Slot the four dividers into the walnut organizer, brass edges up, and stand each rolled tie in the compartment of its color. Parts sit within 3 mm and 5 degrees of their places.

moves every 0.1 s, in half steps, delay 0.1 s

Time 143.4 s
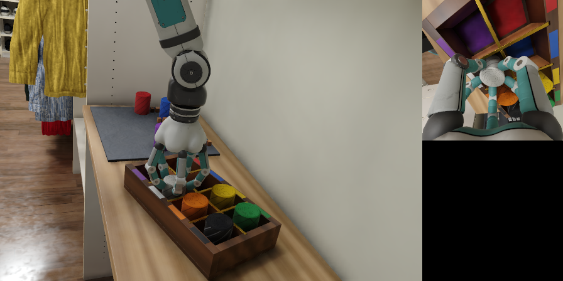C525 R498608421500600500572500430049t500467646i529491646m520526646r481526646l470491646e442460417

Rt500499500i501500500m500501500r500501500l499500500
Rt500497500i502499500m501502500r498502500l498499500
Rt500496500i504498500m502504500r498503500l496498500
Rt500497500m502503500
Rt500499500
Rt500499500i503499500r498502500l498499500
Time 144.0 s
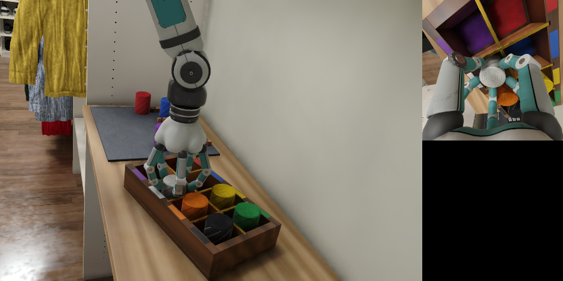C525 R498608421500600500572500430056t500463646i533489646m522530646r480529646l466489646e442460417

Ri503499501m501501501l498499501
Ri503499501r498502501l498499501
Rt500499501
hold
R498496499i501500500l499500500
R499486497
R497474501t500499500i502500500m501501500r499501500l498499500
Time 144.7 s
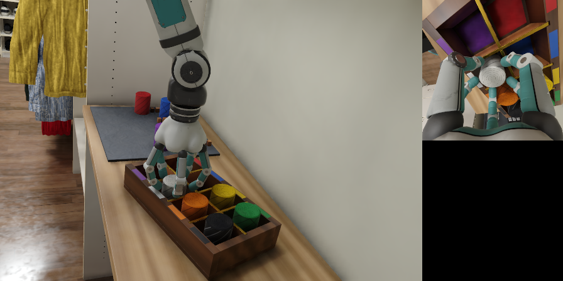C525 R498607421500600500572500430060t500462647i536488647m522531647r477531647l464488647e442459417

R496468516501498498500t500497500i503499500m502503500r498502500l497499500
R493466534502498496500l497499500
R489470565501500492500r499502500
R486478592503498488500
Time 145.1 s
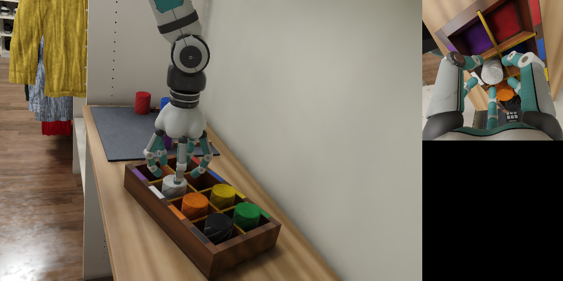C525 R497600429504600501572498431066t500459647i539487647m524533647r476533647l461487647e436454420

R484486608504498484500
R481490613507498483500
R482492618511496485500
R482496618512496486500
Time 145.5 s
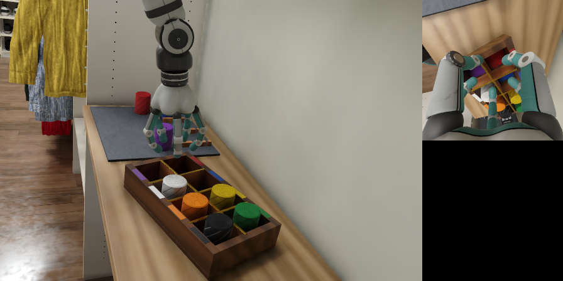C525 R493598454515599505573492432067t500459647i539487647m524534647r476534647l461487647e431451432

R483498616511496489500
R483498616509496495500
R483498616507496499500
R483498616506496500500
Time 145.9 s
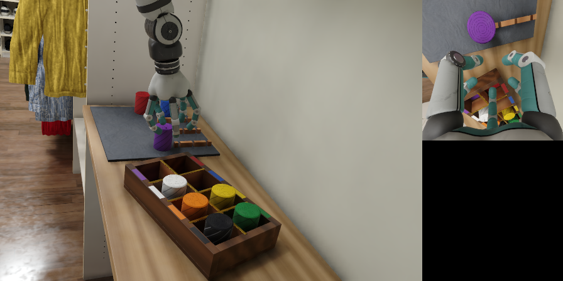C525 R490598480520597511574493434067t500459647i539487647m524534647r476534647l461487647e428453443

R483498616506496502500
R484496617505496504500
R484498617501496507500
R484498617499496508500
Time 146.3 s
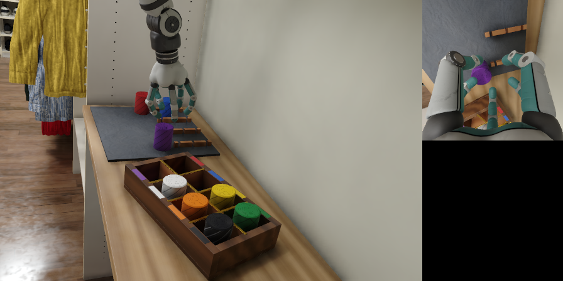C525 R487598506516598514576496436067t500459647i539487647m524534647r476534647l461487647e426459455

R484498617495496511500
R484498617492496514500
R485502615490498513500
R485504611488498513500
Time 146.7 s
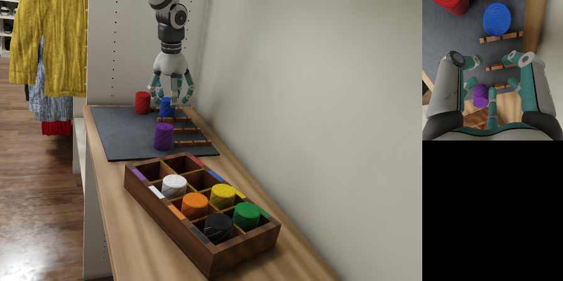C525 R483598532507599507578499437067t500459647i539487647m524534647r476534647l461487647e426472468

R487506594489498511500
R490508572492498508500
R493508543496500505500
R495508522499500502500
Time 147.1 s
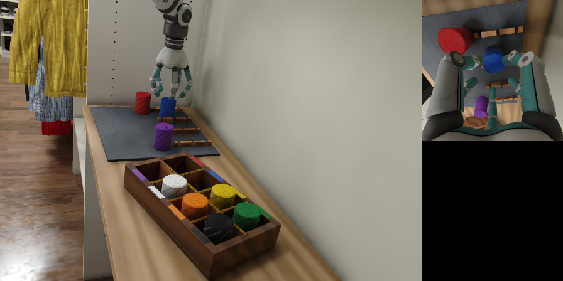C525 R481601548501600500579500438067t500459647i539487647m524534647r476534647l461487647e426485477

R499504508
hold
hold
hold
hold
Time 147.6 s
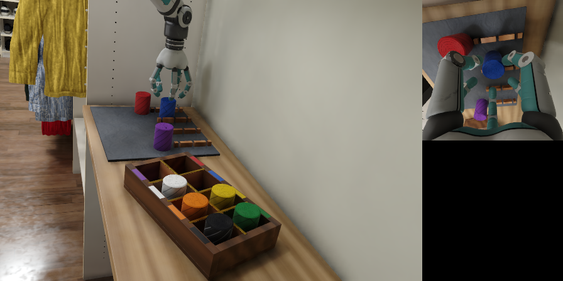C525 R481602550500600500579500438067t500459647i539487647m524534647r476534647l461487647e427489479

hold
R500496496
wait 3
R499502497
R499510497
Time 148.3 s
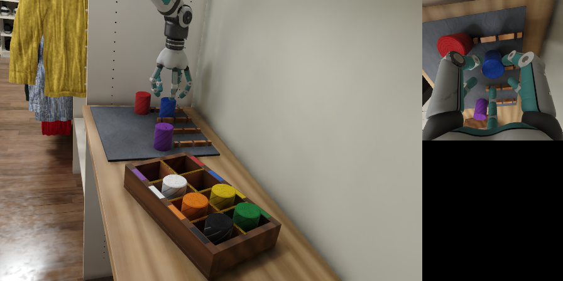C525 R481602550500600500579500438067t500459647i539487647m524534647r476534647l461487647e427489478

R499522497
R499528497t500502500i498501500m499498500r501498500l502500500
R499524497t500506500i495502500m497496500r503495500l505501500
R501514498500500500500m497496500
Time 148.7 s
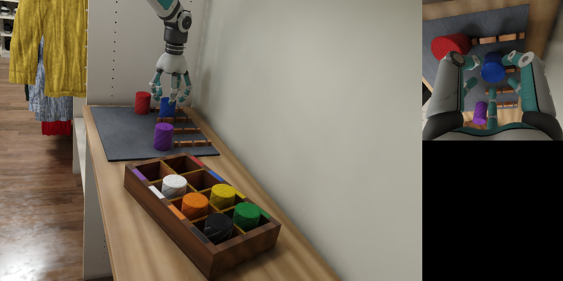C525 R481607550500600500579500438065t500460647i538488647m524533647r476533647l461487647e427493479

R500506496t500502500i498500500m499498500r501499500l502501500
Rt500504498i494502498m496495498r504495498l506502498
Rt500501500i498500500m499498500r501499500l502501500
Rt500502500m499499500r501499500
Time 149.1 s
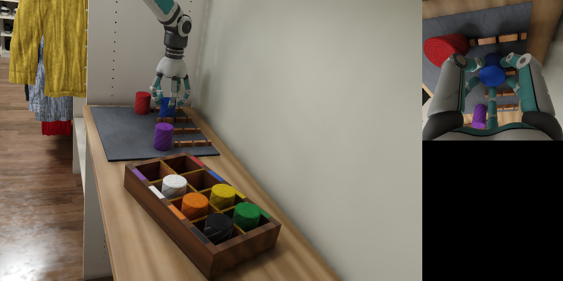C525 R482609550500600500579500438054t500465646i533489646m521528646r479528646l467489646e428494480

Rt500503501i497501501m498498501r502498501l502501501
Rt500505500i496502500m497497500r503496500l504501500
Rt500505500i495502500m497496500l505502500
Rt500500499i499500500m500499500r500499500l505502500
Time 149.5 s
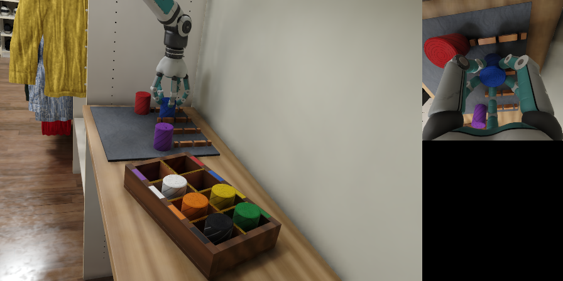C525 R482608550500600500579500438049t500468647i531490647m519527647r481527647l469490647e428494480

Rt500503498i495501498m498496498r503496498l504501498
Rt500507497i491503496m495492496r506492496l508502496
Rt500510496i486505494m492489494r508489494l511504494
Rm492490495l511504495
Rt500509497i488504495r507490496
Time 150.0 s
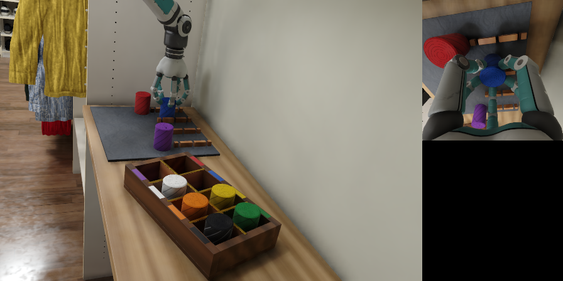C525 R482609550500600500579500438046t500469646i530490646m519525646r482525646l471491646e428494480

hold
Rl511503496
hold
R498496499
R498484499
R498468495
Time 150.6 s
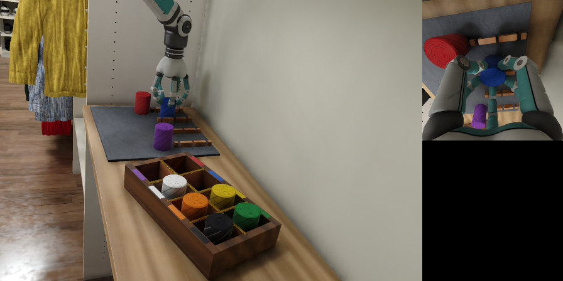C525 R482608550500600500579500438043t500471646i529491646m518525646r483524646l471490646e428494479

R501442487500496500500
R504426474500492500500
R514424445500488500500
R521434413500482500500
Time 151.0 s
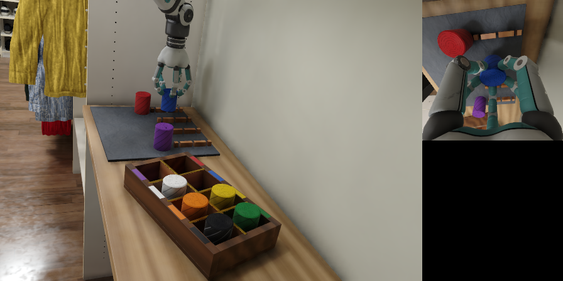C525 R482596546500600500581500442042t500472646i529491646m518525646r484523646l471490646e427481474

R528450390500478500500
R530466380500474500500
R531482377498472499500
R532488375497470501500
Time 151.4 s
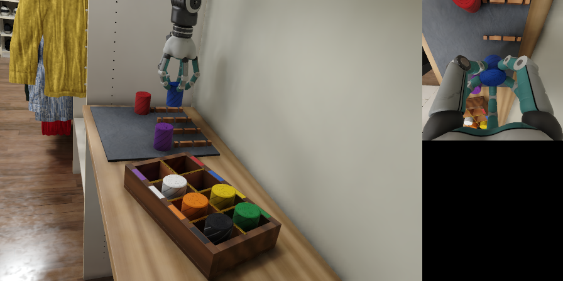C525 R489587523500600501590500457042t500472646i529491646m518525646r484523646l471490646e428466461

R530492374497470501500
R531496372500468500500
R531498372500468500500t500505498i489505495m493490495r505493496l512504495
R532498375498468499500
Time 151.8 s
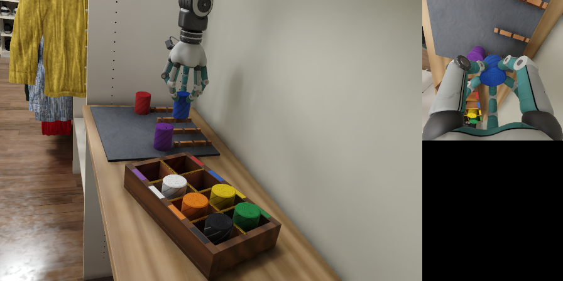C525 R496586495500600501598500479042t500472646i529491646m518525646r484523646l471490646e431459448

R532498375498468499500
R532498375498468499500
R530500374500470500500
R530500374500472500500
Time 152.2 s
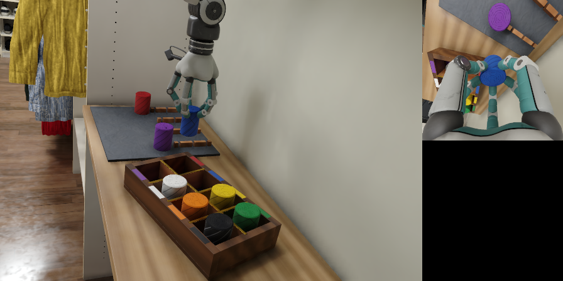C525 R503586468500600500600500503042t500472646i529491646m518525646r484523645l471490646e434455436

R532504375498474499500
R531510378498476499500
R526516396498480499500
R521518418498486499500
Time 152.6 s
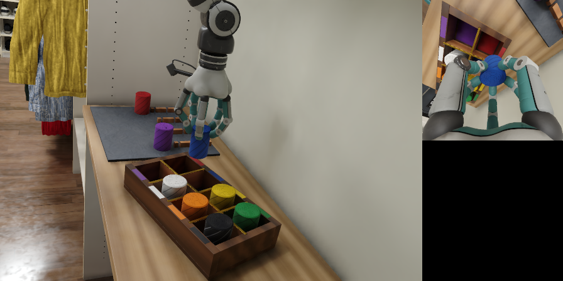C525 R510588442500600500598500522042t500472646i529491646m518525646r484523645l471490646e438456424

R512518451500492500500
R504516476500496500500
R499508491m494490496r504493497
hold
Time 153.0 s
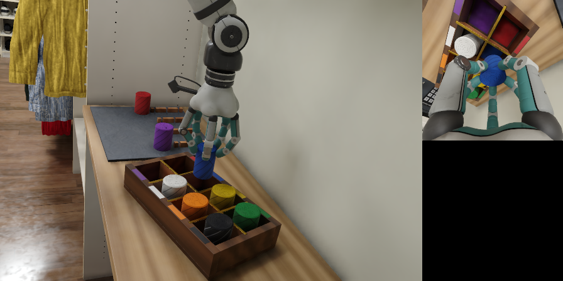C525 R512592433500600501596500527042t500472646i529491646m518525646r484523645l471490646e440458421

hold
hold
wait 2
R500498500
hold
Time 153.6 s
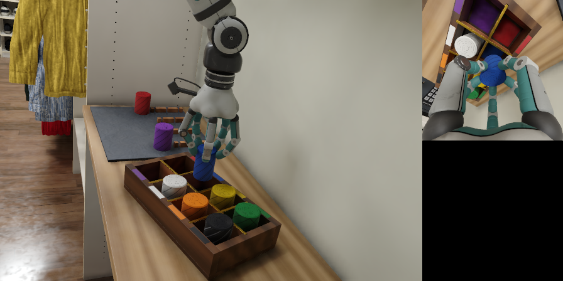C525 R513592432500600500596500527042t500472646i529491646m518525646r483523645l471490646e440458422

R498498499
hold
hold
R496506498
R496518498
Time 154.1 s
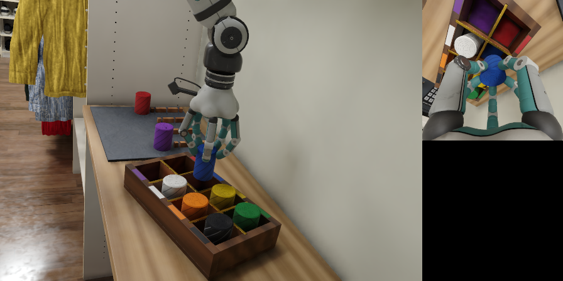C525 R513592433500600500596500527042t500472646i529491646m518525646r483523645l471490646e440458422

R496532498
R496544498
R498550499
R498548499
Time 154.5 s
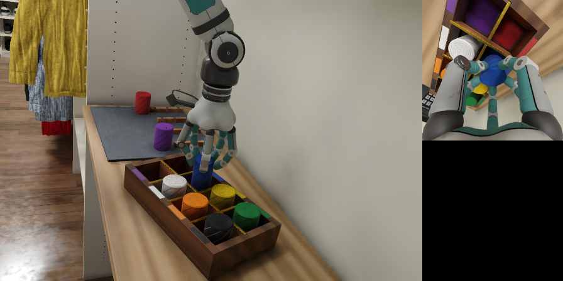C525 R512600433500600500596500527042t500472646i529491646m518525646r483523645l471490646e443462422

R499536497
R497522497
hold
R498500499t500504499i492504497m495492497r503495498l509503496
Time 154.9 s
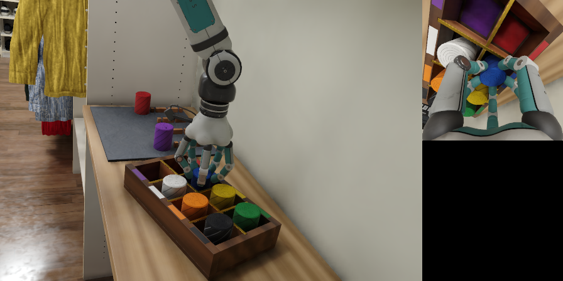C525 R512608433500600500596500527042t500472646i529491646m518525646r483523645l471490646e447467423

Rt500501499i497501499m498497499r501498499l503501499
Rt500499500i501500500m500501500r500501500l499500500
hold
Rm501501500r500500499l499500500
Rt500500499i501500500l499500500
Rt500498500i502499500m502502500r499501500l497499500
Rt500493500i506498500m504505500r496505500l494498500
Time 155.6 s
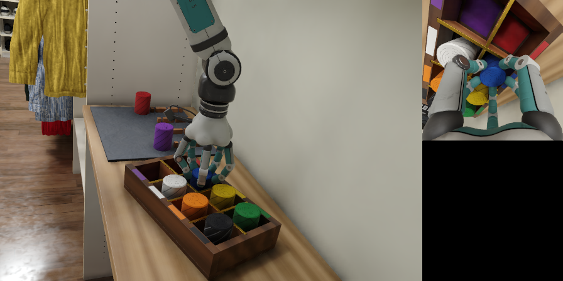C525 R512608433500600500596500527048t500469646i531490646m520527646r482526646l468490646e447467423

Rt500491500m504505500r495506500
Rt500494500m502503500l497499500
Rr498502500
Rt500500501r500500501
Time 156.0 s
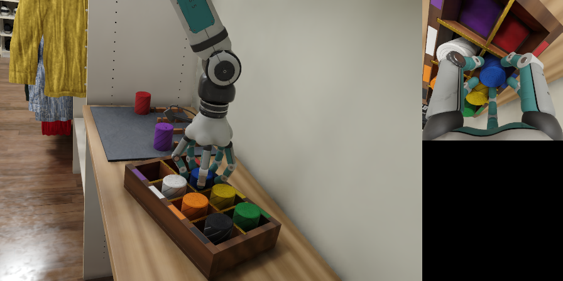C525 R512608433500600500596500527061t500461647i537488646m523531646r477531647l464488646e447467423

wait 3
R499486497t500498500i502499500m501501500r499502500l498499500
R497474501t500497500i503499501m502502501r498503500l497499501
R490468513500500496500
R480470533502500490500i502499500
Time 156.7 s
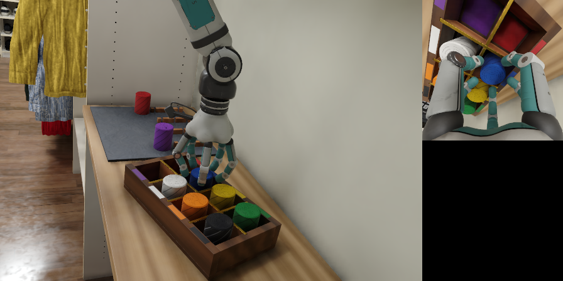C525 R512604433500600500596500527065t500459647i538488647m524533647r476533647l462488647e445464423

R469476561507500479500m500501500l499500500
R457486584510500470500
R448492600512500470500
R445496607512500477500
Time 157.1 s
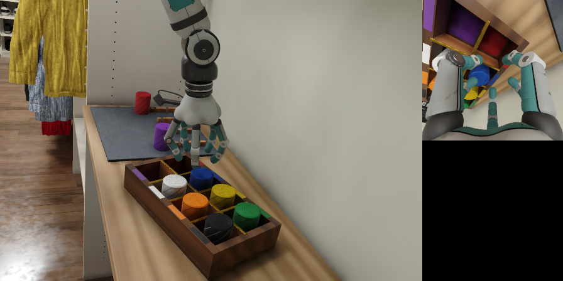C525 R506601445515599504595485527067t500458647i540487647m524534647r475534647l461487647e438457428

R446498610511500489500
R446500610507498503500
R449500609499498517500
R452500606490500529500
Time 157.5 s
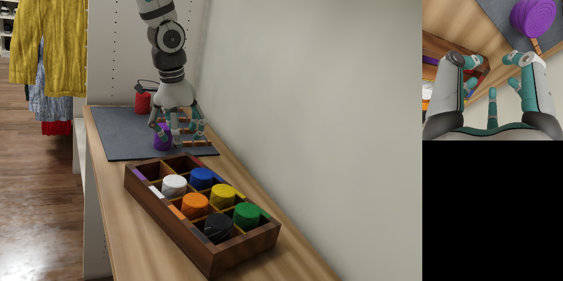C525 R495600470524597511593474526067t500458647i540487647m524534647r475534647l461487647e431454439

R460500592488500530500
R467502571487500525500
R478504543491500518500
R488504523496500509500
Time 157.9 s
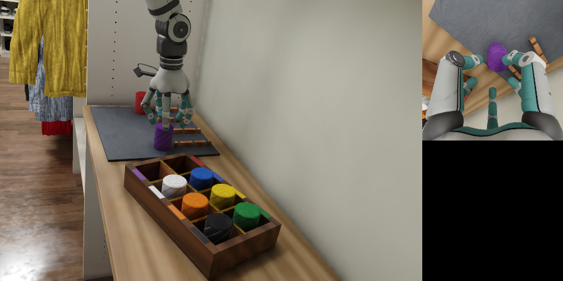C525 R486601490504600502596495527067t500458647i540487647m524534647r475534647l461487647e430460451

R494500508498500504500
hold
R499498497
hold
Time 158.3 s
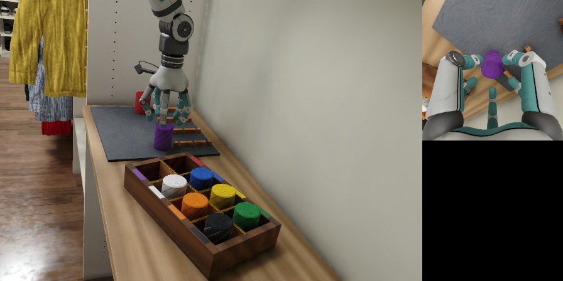C525 R484602493500600499596500527067t500458647i540487647m524534647r475534647l461487647e431462453

hold
hold
hold
R500498496
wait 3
R499504497
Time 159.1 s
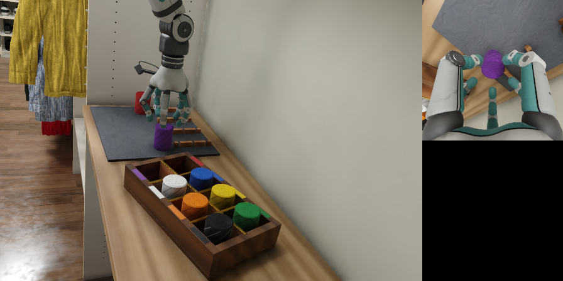C525 R484602493500600499596500527067t500458647i540487647m524534647r475534647l461487647e431462453

R499510497
R499520497
R499528497t500502500i498501500m499498500r501498500l502501500
R499526497t500506500i495502500m497495500r503496500l505502500
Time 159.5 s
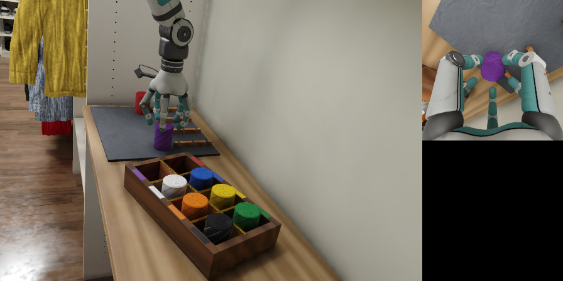C525 R484605493500600499596500527067t500458647i540487647m524534647r475534647l461487647e432464454

R499514497r503496500
R499506497t500505500i495502500m497496500r503496500l504501500
Rt500503499i496501499m497496499r503496499l505501499
Rt500507498i491503497m494492497r506492497l509503497
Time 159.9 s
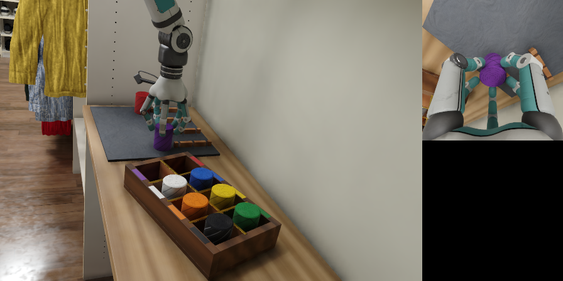C525 R484609493500600499596500527056t500465647i535489647m521529647r479529647l466489647e433466455

Rt500502500i499500500m499498500r501499500l502500500
Rm501501501r501498501
Rt500501500i499500500m499498500r501499500l502500500
Rt500505498i493502498m495493497r504494498l507502498
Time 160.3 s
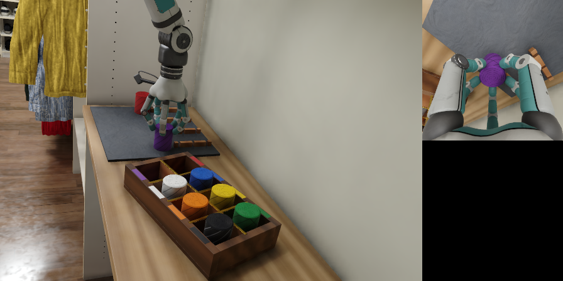C525 R484609493500600499596500527048t500467646i532490646m519526646r481526646l470490646e433466455

Rt500508497i489504496m492489495r507491496l512504496
Rm493491496r506492496
Rm494492496
Rl509503496
Rl508503496
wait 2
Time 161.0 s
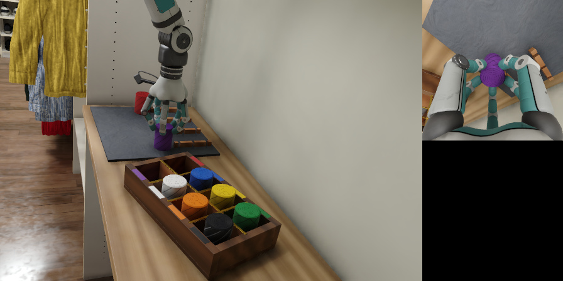C525 R484609493500600499596500527045t500468646i530490645m518524646r482525646l472491645e433466455

R499484497
R497470497
R497452492
R499440482
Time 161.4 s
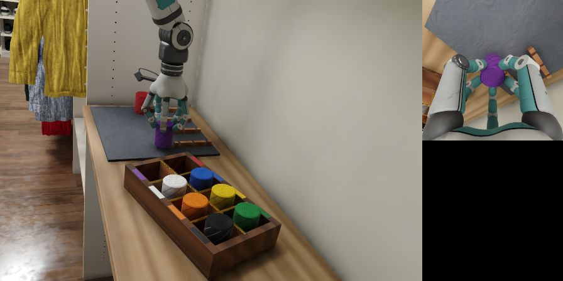C525 R484606493500600500596500527045t500469646i530490645m518524645r482524645l472491645e432464454

R500440457
R501450429
R503464404
R503476389
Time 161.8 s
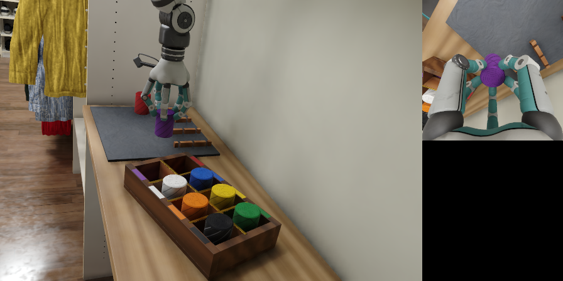C525 R485594484500600500596500527044t500469646i530490645m518524645r482524645l472491645e428455447

R501488382500500500500
R502494380
R501498382
R503500389
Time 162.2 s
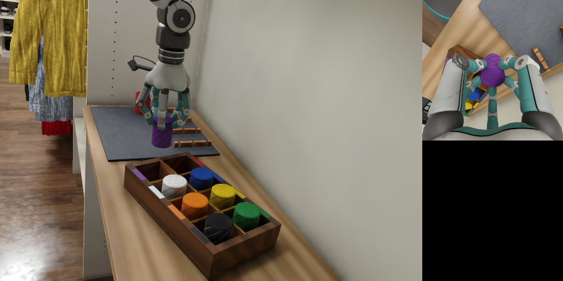C525 R485591456500600500596500527044t500469646i530490645m518524645r482524645l472491645e427448431

R502502406
R500504426
R500504452
R501502472
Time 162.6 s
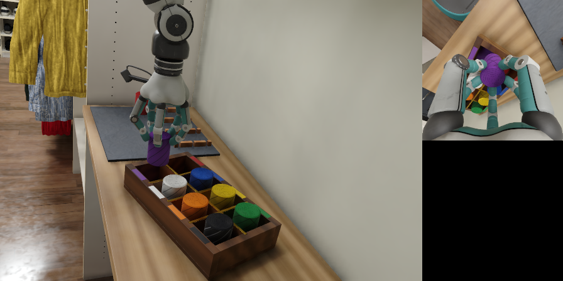C525 R486592438500600500596500527044t500469646i529490645m518524645r482524645l472491645e427447424

R499502487
hold
Ri491502496m495494497r504493497l507502497
hold
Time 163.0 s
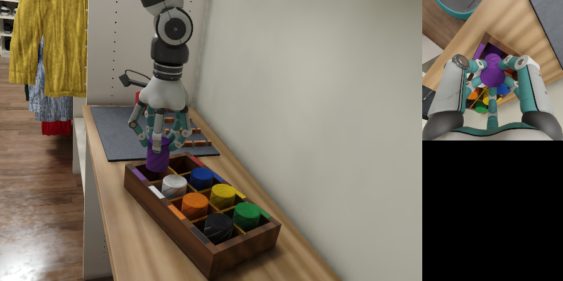C525 R486593436500600500596500527044t500469646i529490645m517524645r482524645l472491645e428447423

hold
hold
R498506499
R498516499
R498532499
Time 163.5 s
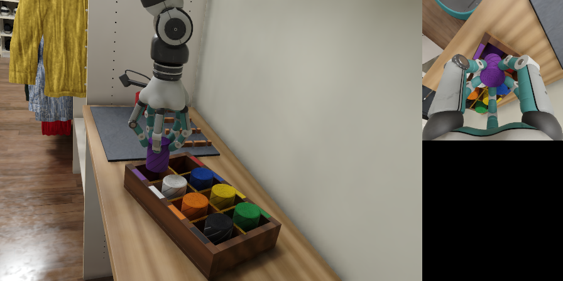C525 R486594436500600500596500527044t500469646i529490645m517524645r482524645l472491645e429448423

R499544497
R499548497
R499546497
R498534499
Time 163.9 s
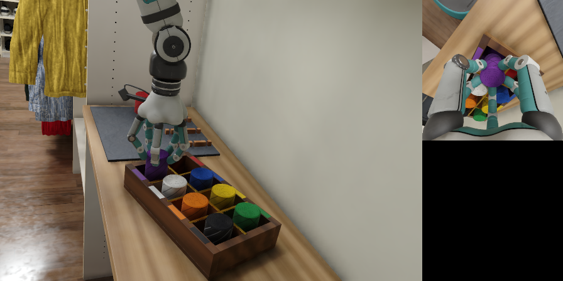C525 R486604436500600500596500527045t500469646i529490645m517524645r482524645l472491645e436454425

R496522498
hold
R499502497t500505498i494502498m497495498r504495498l506501498
Rt500502499i498501499m499498499r501498499l502501499
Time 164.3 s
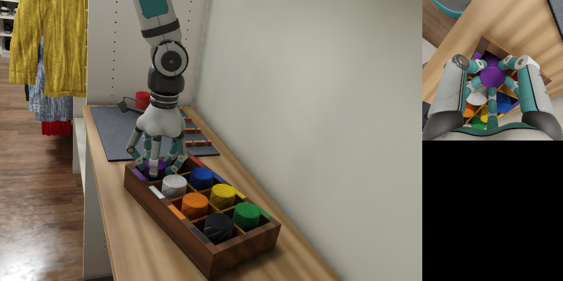C525 R486608436500600500596500527045t500469646i529490645m517524645r482524645l472490645e438456425

Rt500499500i501500500m500501500r500501500l499500500
Rr499501500
Rt500499500m500501500l499500500
Rt500499500i500499500m501501500r499501500l499500500
Rt500497500i502499500m502502500r498502500l497499500
Rt500495500i504498500m502503500r498503500l496499500
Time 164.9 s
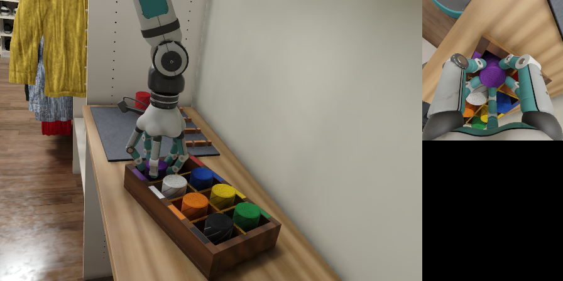C525 R486608436500600500596500527050t500466646i532490645m519527646r480526646l469490646e438456425

Rt500497500m502502500l497499500
Rt500498500i502499500m502502500l498499500
Ri501500501m502502501r499502501l498499501
Rt500499501i501500501r499502501l498499501
Ri501500501
Rm501501500
Ri501500500l499500500
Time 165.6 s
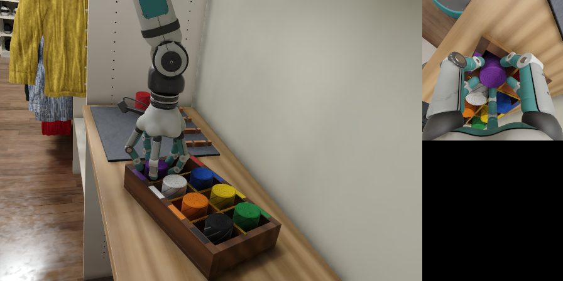C525 R486608436500600500596500527059t500462647i536488646m522530647r478530646l465488647e438456425

R498496499
R498484499
R497474501t500499500i501500500m501501500r499502500l498500500
R494468515503498499500t500496500i503499500m502503500r498503500l497499500
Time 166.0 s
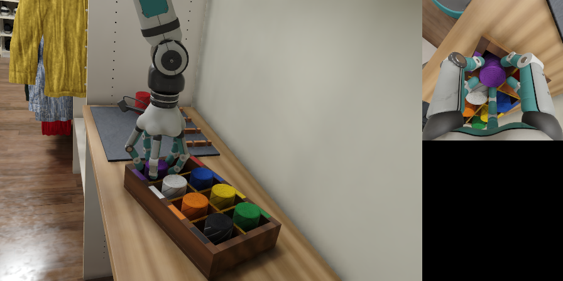C525 R486607436500600500596500527060t500462647i536488646m523531647r478530647l464488647e437455425

R489468537503498497500r498503500l497499500
R483476569503498493500t500498500
R476486594505496489500
R472492610506494485500
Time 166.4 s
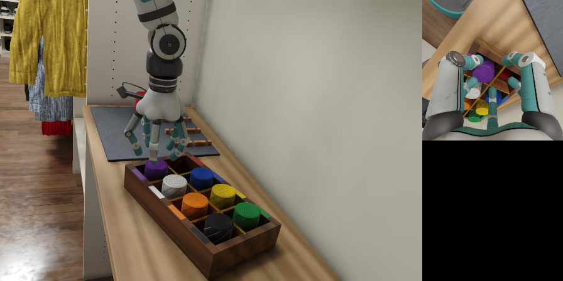C525 R483601447504600502596495529067t500458647i539487646m524534647r476533647l461487647e430451431

R472494616509494484500
R468498619512494487500
R468498619512494492500
R471498618509492495500
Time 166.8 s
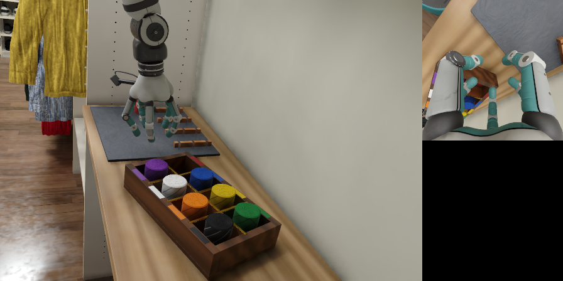C525 R477600473514599508593484532067t500459647i539487646m525534647r476533647l461487647e424450443

R473498619507492499500
R473498619506492500500
R471498618506492502500
R471496618503492503500
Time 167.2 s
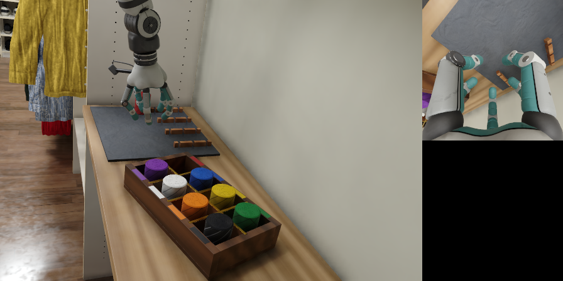C525 R472600500515598513591482537067t500459647i539487646m525534647r476533647l461487647e420454455

R470496620500492504500
R472498620497492507500
R473498619492494510500
R473498619489494511500
